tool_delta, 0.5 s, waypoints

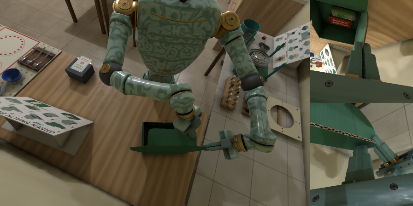R 222 569 151, 43 81 -39, 68 -1 73, 0. L 308 639 111, -67 74 -3, 4 0 -100, 2. Base. Camera 1587, 10 89 45, 99 -12 0

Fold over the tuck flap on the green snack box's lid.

R523486554499502501500 L500501499500500498498 B500500500
